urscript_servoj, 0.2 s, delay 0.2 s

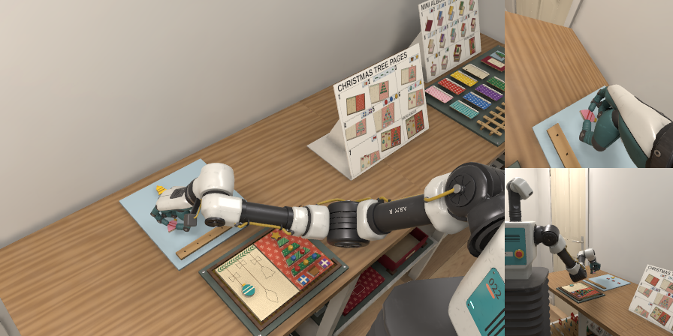R joints 22 28 84 11 -70 24, 539 -462 60, 0 -1 -100, 89 -45 0, 10, tips 17 29 107, 18 63 109, 6 45 63, -10 42 56, -22 41 52. Torso joints 365. Base. Camera 529 268 1008, -16 -69 -71, -99 14 9
servoj([0.3756, 0.4835, 1.4624, 0.2001, -1.2260, 0.4237])
rq_move(229)
set_thumb([0.017, 0.029, 0.107])
set_index([0.018, 0.063, 0.109])
set_middle([0.006, 0.045, 0.063])
set_ring([-0.010, 0.042, 0.056])
set_little([-0.022, 0.041, 0.052])
set_torso([0.365])
set_base([0.000, 0.000, 0.0000])

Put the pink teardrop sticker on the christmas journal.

servoj([0.0968, 0.6058, 1.8449, 0.4254, -1.2515, 0.3284])
rq_move(255)
set_thumb([0.017, 0.035, 0.104])
set_index([0.019, 0.056, 0.105])
set_little([-0.021, 0.041, 0.052])
set_base([0.000, 0.000, -0.0001])
